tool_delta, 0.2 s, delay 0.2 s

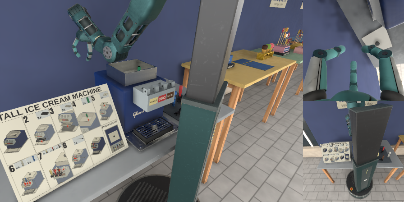R -353 288 1030, -19 97 14, -35 7 -93, 49, tips 0 -33 153, 28 16 152, -28 16 152. Base. Camera 1312, 2 47 88, 100 -5 0

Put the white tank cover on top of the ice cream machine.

R497576571494501498499t500500500i501500500m500500500 B500500500
